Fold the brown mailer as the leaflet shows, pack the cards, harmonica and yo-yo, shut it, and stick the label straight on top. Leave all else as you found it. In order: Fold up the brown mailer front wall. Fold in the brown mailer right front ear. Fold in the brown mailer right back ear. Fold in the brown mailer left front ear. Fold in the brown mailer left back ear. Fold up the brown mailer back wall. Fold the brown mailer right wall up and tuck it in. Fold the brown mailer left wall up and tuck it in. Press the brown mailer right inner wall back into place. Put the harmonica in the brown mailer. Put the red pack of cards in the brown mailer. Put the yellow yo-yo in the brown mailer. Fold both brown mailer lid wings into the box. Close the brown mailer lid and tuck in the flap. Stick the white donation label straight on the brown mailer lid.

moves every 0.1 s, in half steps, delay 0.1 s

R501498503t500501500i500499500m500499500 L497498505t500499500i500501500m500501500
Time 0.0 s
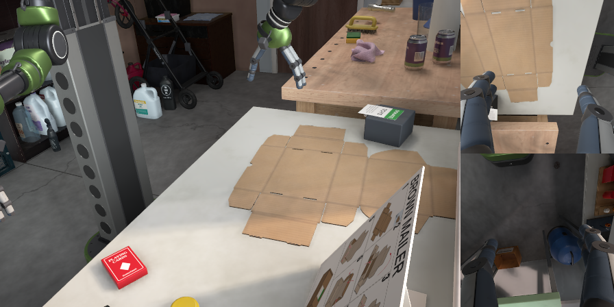C529 R356622430500600500586500448126t500425646i512574647m488574647e377555507 L525590507500600500414500551126t500575645i512426647m488426647e489506562

R518498517498496496500t500509500i500491500m500491500 L497512505497508494500t500498501
R549498539493488492500t500512500i500488500m500488500 L499536506494522487500t500490503i500507502m500507502
R575498559491482488500t500511500i500489500m500489500 L499558511489534480500t500496500i500504500m500504500
R587498569487480486500t500510499i500490499m500490499 L499568509488538477500t500493502i500506502m500506502
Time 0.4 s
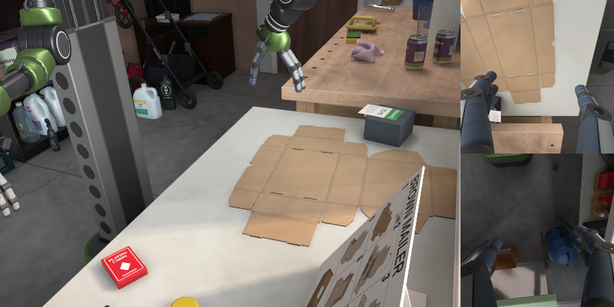C529 R362622435504600497588496453108t500437646i512562647m488562647e378557514 L525595507506600497420506560121t500568647i512431648m488431648e485513564

R591498571488478484500t500511500i500489500m500489500 L499572509487540474500t500484503i500513503m500513503
R593498572488478484500t500511500i500489500m500489500 L500570507487540474500t500499500i500501500m500501500
R592500569489478482500t500512500i500488500m500488500 L504566514490542478500t500494501i500505501m500505501
R592500569489478482500t500511500i500489500m500489500 L507556520492544482500t500506498i500496499m500496499
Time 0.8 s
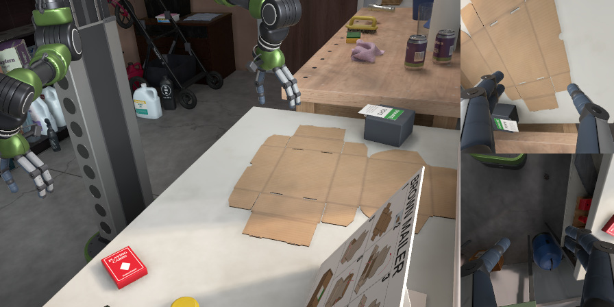C529 R379622446513599491593485466082t500450646i512549647m488549647e379559531 L526607508518598487438521576108t500562649i512437649m488437649e478525570

R592500569489478482500t500511500i500489500m500489500 L511542534498546487500t500508497i500494498m500494498
R594498570490480485500t500511500i500488500m500488500 L515524546501548494500
R593496572490482485500t500512500i500488500m500488500 L520510558507548500500i500496498m500496498
R591496571494484487500t500508500i500493500m500493500 L522498563512546502500
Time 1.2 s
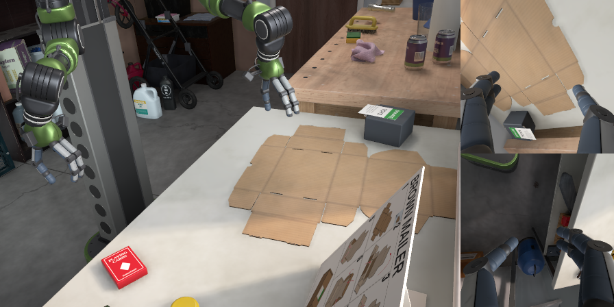C529 R395622458523597488594475478054t500463646i512535647m488535647e376559544 L528613514518597482463524590121t500569646i512432647m488432647e475533576

R590494572497486489500t500508498i500494499m500494499 L522492566513546505500
R588494571501486491500t500504500i500496500m500496500 L522490566515546506500
R587492573502488492500t500508498i500493499m500493499 L524492567515546506500
R587492573502490492500t500516496i500487497m500487497 L523494568517546507500
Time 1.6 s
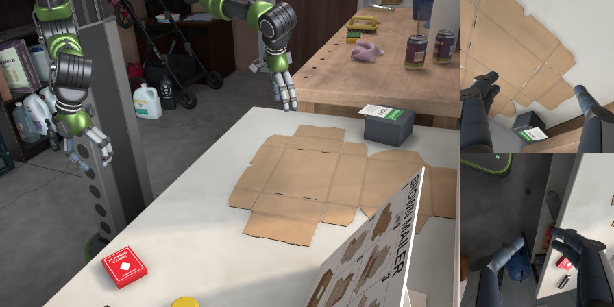C529 R409621468528595488594470486042t500470645i512529647m488529647e372558549 L532612524511598485485516598122t500570646i512431647m488431647e475536580

R587492573502490492500t500504499i500497499m500497499 L526498570517546507500
R589490574502490492500t500495502i500503501m500503501 L529502574518546505500
R589492574504490493500t500491503 L531508578518546505500
R589492574504490493500 L533514579518546505500
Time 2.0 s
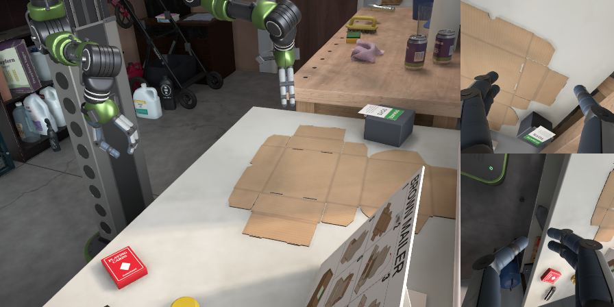C529 R426620482533594491594467491036t500473645i512526646m488526646e365557548 L537612537503600494515506599122t500570646i512431647m488431647e475539586

R587490573502490492500 L527514566515536506500
R586488575503490490500t500499500 L517508539
R579484580503488486500
R571478585505486480500 L499500506
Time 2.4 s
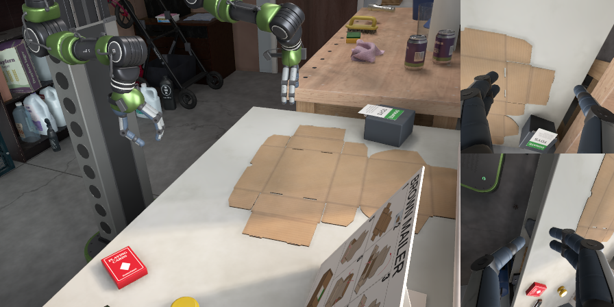C529 R441618495538592494592462496039t500471646i512527647m488527647e363558544 L541614546500600500531500595122t500570646i512431647m488431647e476541589

R561474590506484473500
R555470594506484469500
R551468596505484466500
R551466596505484466500
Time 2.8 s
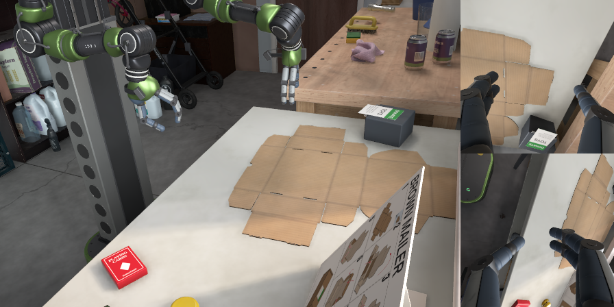C529 R452613511552585501585448504039t500471646i512527647m488527647e357556542 L541614546500600500531500595122t500570646i512431647m488431647e475541589

R551466596505482466500
R551466596505482466500
R551468596505482466500
R551468596506484465500
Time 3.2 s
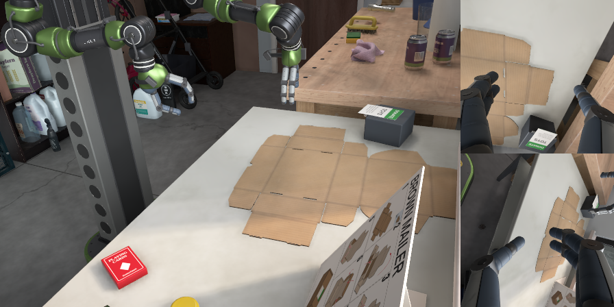C529 R461608527567574509573432510039t500471646i512527647m488527647e351555539 L541614546500600500531500595122t500570646i512431647m488431647e475541589

R540474576504486472500
R523484545503492483500
R510492519502496492500
hold
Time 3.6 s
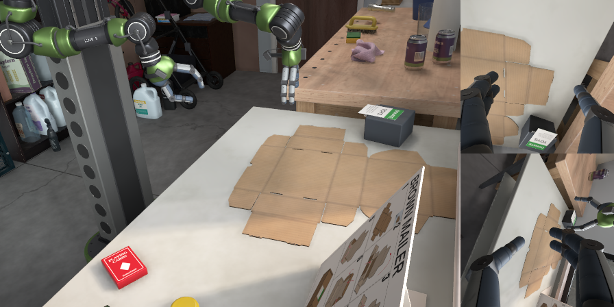C529 R466604537575565514564424513039t500471646i512527647m488527647e350555535 L541614546500600500531500595122t500570646i512431647m488431647e475541589

hold
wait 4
R496498502 L496498502
hold
hold
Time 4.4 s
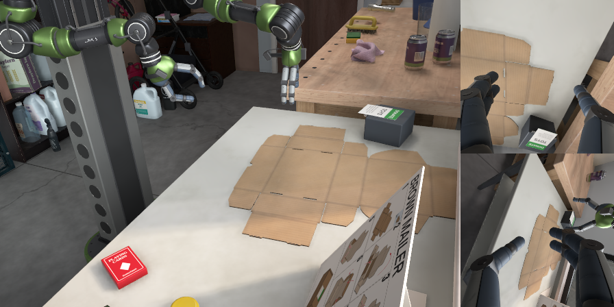C529 R466604537575564515563424512039t500471646i512527647m488527647e349555535 L541614546500600500531500595122t500570646i512431647m488431647e475541589

hold
hold
B502497501
B506488504
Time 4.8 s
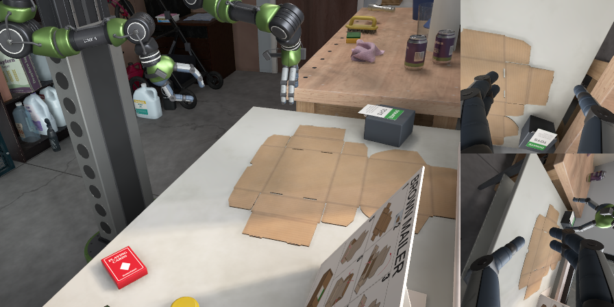C529 R466604537575564515563424512039t500471646i512527647m488527647e349555535 L541614546500600500531500595122t500570646i512431647m488431647e475541589

B511475509
B517463513
B522454516
L497498489 B525447518
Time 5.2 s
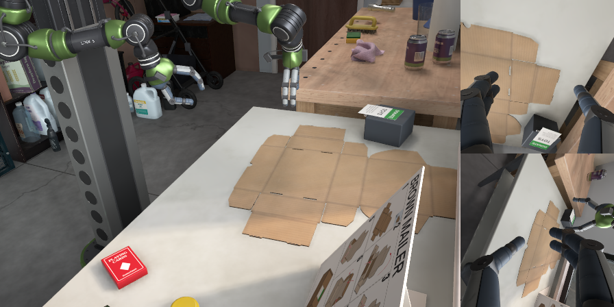C529 R467604525574564517563424515039t500471646i512527647m488527647e350555518 L541614536500600500527500596122t500570646i512431647m488431647e474541576

B527444520
B527444520
B526447519
R500498507 B523452517
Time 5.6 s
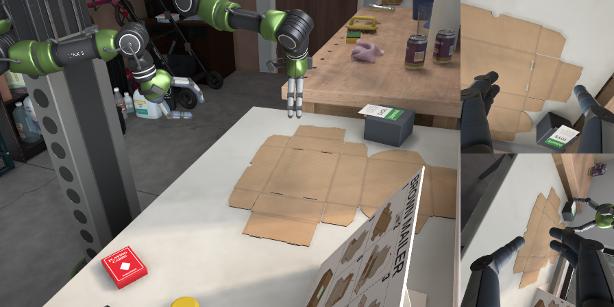C529 R468604501573564522562423518039t500471646i512527647m488527647e352555489 L542614517500600500521500598122t500570646i512431647m488431647e472541555

B519460514
B513470511
B508482507
hold
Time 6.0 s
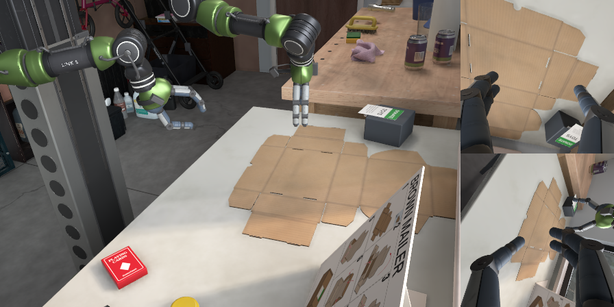C529 R470604489572564525561423520039t500471646i512527647m488527647e354555474 L543614508500600501518499598122t500570646i512431647m488431647e472541544

hold
hold
hold
hold
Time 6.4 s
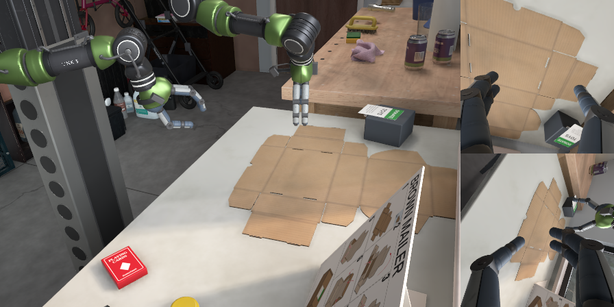C529 R470604491572564524561424521039t500471646i512527647m488527647e354555473 L543614509500600500518500598122t500570646i512431647m488431647e472541543

hold
hold
hold
hold
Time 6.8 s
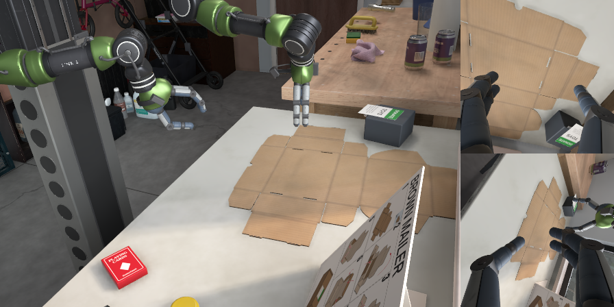C529 R470604489572564525561423520039t500471646i512527647m488527647e354555473 L543614508500600500518500598122t500570646i512431647m488431647e472541542

hold
hold
hold
hold
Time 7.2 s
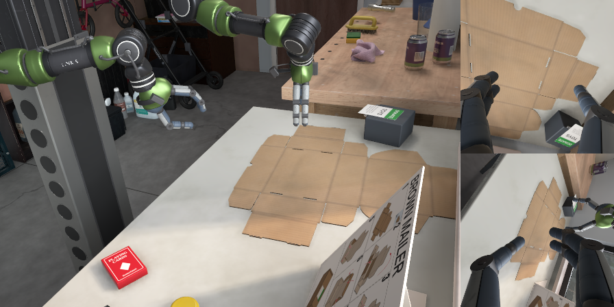C529 R470604490572564524561424520039t500471646i512527647m488527647e354555473 L543614508500600500518500598122t500570646i512431647m488431647e472541542

R497506500e502506501 L497504500e501504498
R499520502e502522501 L499520502e501520498
R499538502e502538501 L498538503e501536498
R499554502e502550501 L499554502e504546498
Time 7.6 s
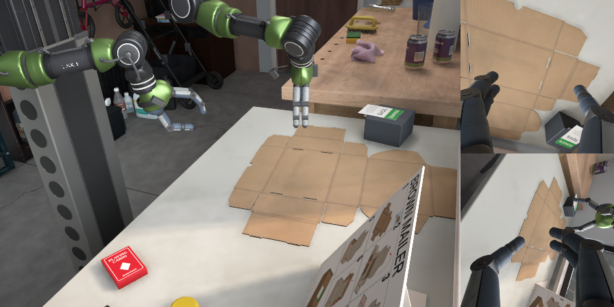C529 R470606490572564525561424520039t500471646i512527647m488527647e354556473 L543616508500600500518500598122t500570646i512431647m488431647e472542542

R499562502e502554501 L499562502e505548496
R499560502e502554501 L499560502e504550498
R497554500e502552501 L497552500e501552498
R497540500e502552501 L497538500e499554502
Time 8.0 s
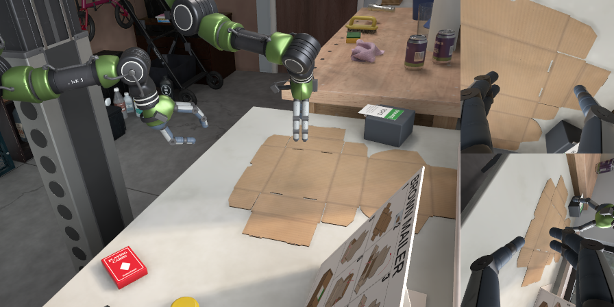C529 R470618490572564525561423520039t500471646i512527647m488527647e354566473 L543628508500600500518500598122t500570646i512431647m488431647e472553542

Re502538501 L497522500e499538502
hold
R499500502
hold
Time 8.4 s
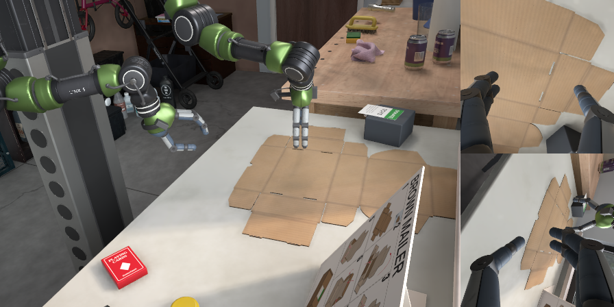C529 R470620490572564524561424520039t500471646i512527647m488527647e354571473 L543630508500600500518500598122t500570646i512431647m488431647e472558542

hold
L500532497
L499564492500502500500
L498582489
L500576490
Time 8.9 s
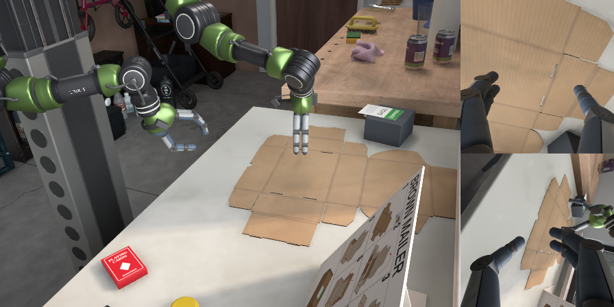C529 R470620490572564524561424520039t500471646i512527647m488527647e354571473 L543637507500600500519500598122t500570646i512431647m488431647e474556541

L499558494
L498540499
L497522500
L494510501
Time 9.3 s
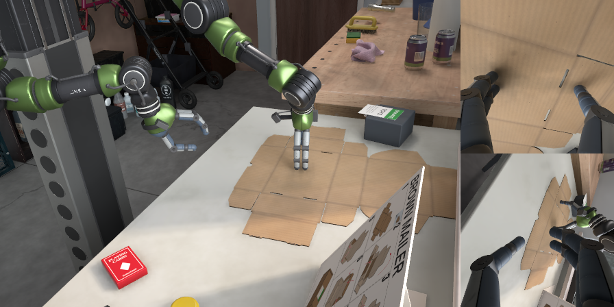C529 R470620490572564524561424520039t500471646i512527647m488527647e354571473 L543647506500600500519500598122t500570646i512431646m488431646e480548535

L480508500
L465508496503502500500
L449508494
L442508494502504501500
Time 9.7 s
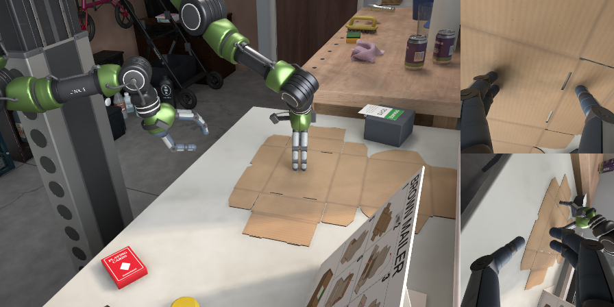C529 R470621490572564525561424520039t500471646i512527647m488527647e354571473 L540647505500600499519501598125t500572645i512430646m488430646e477552537

L439506491t500498501
L440506492t500497501i500502501
L442506491502502501500m500502501
L444508490502504501500t500496501
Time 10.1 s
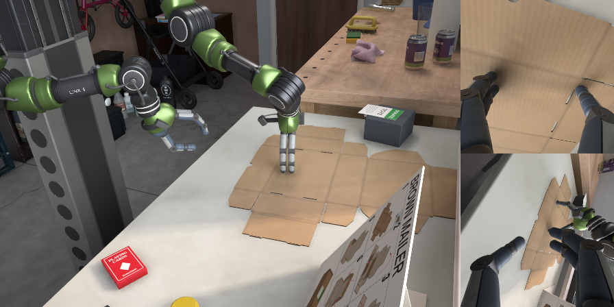C529 R470620490572564524561423520039t500471646i512527647m488527647e354571473 L531647503500600499521501598125t500572645i512430646m488430646e468559540

L444508490t500496501
L443508492i500502501
L443508492502504501500
L442508491t500496502i500503501
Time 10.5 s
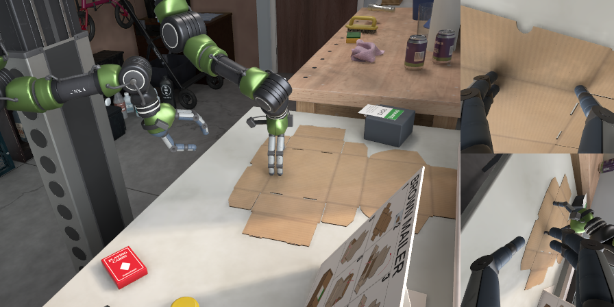C529 R470620490572564524561424520039t500471646i512527647m488527647e354571473 L523647501501600499522501597123t500571645i512430646m488431647e462563542

L443508492
L446506492503502502500t500500502i500499501m500497501
L458496496t500502502i500496501m500495501
L474484498502502501500t500502501i500496501m500495500
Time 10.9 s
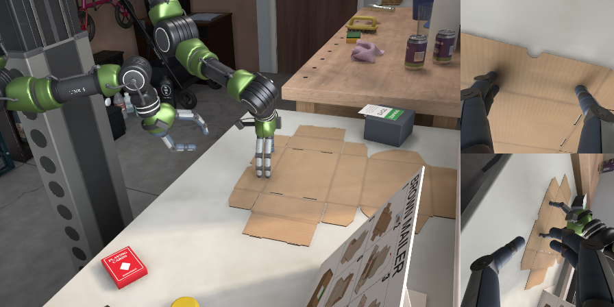C529 R470620490572564524561423520039t500471646i512527647m488527647e354571473 L516647499500600500524500597126t500573646i512428647m488427647e457565544

L487472500t500501500i500497500
L497462500t500497500i500503500m500504500
L500462493493500502500t500490499i500512500m500512500
L501468483486502505500t500490499i500511499
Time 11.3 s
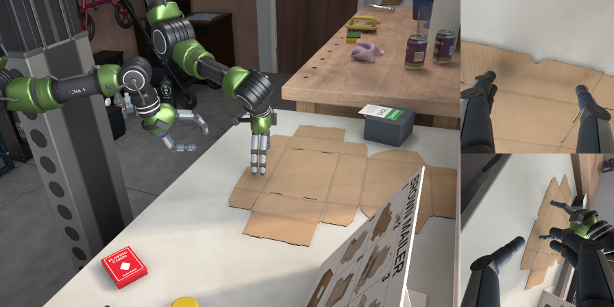C529 R470620489572564525561423520039t500471646i512527647m488527647e354571473 L514642498500600500524500597126t500572647i512429648m488428647e455566545

L503472477481502505500t500491499i500509499m500509499
L503474472478502506500t500490499i500509499m500509499
L503472472475502506500t500489500i500511500m500510500
L502472471475500506500t500489500i500511500m500511500
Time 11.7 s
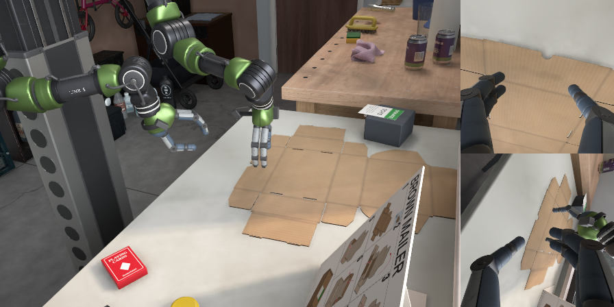C529 R470620490572564525561424520039t500471646i512527647m488527647e354571473 L515637493496599487525514596095t500556646i512445647m488444647e455567547

L502472471478500506500t500488500i500512500m500511500
L503474472478502506500t500489500i500511500m500511500
L505474471478502506500t500489500i500512500m500511500
L503474472475502506500t500488500i500512500m500511500
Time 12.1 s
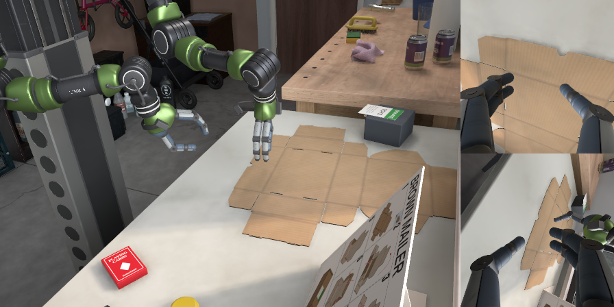C529 R470620490572564525561423520039t500471646i512527647m488527647e354571473 L515633488493596474525527593068t500543646i512458647m488457647e455567548

L502474471475502506500t500488500i500512500m500512500
L502474471478502506500t500494500i500510500m500512500
L502474471478502506500t500489498i500509499m500509499
L505474471478500506500t500496500i500503500m500503500
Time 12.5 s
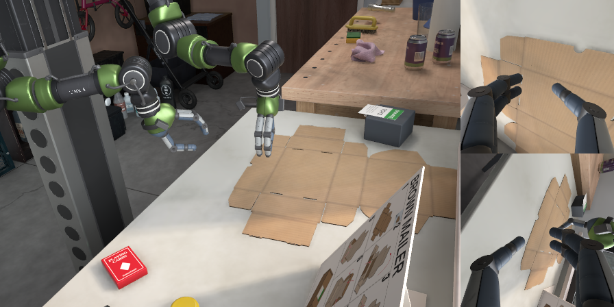C529 R470620490572564525561424520039t500471646i512527647m488527647e354571473 L516628482489591461525540588043t500531645i512471647m488470647e456567549

L503474472478500506500t500492499i500506499m500506499
L503474472478500506500t500501500i500499500m500501500
L502482481485502504500t500502500i500499500
hold
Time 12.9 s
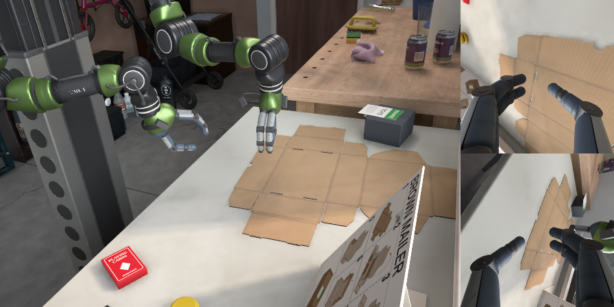C529 R470620490572564525561424520039t500471646i512527647m488527647e354571473 L517624478486586451523551583036t500527645i512473646m488474646e457567549

L498496499m500499500
L499498502497500500500
hold
hold
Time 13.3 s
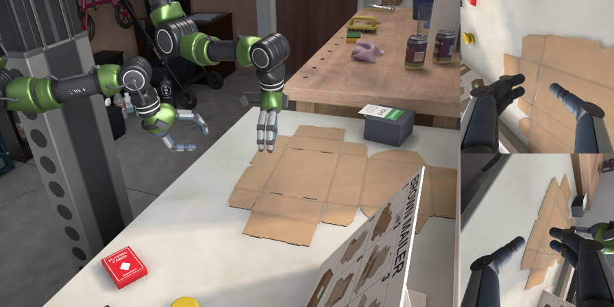C529 R470620490572564525561423520039t500471646i512527647m488527647e354571473 L517624477485585449524553581039t500529645i512472646m488472646e457567549

L499498502500500500500
L500502500501504498500t500509500i500491500m500491500
L501506498505510496500t500517500i500483500m500483500
L504510495508518493500t500524500i500476500m500476500
L505510494509520492500t500526500i500473500m500473500
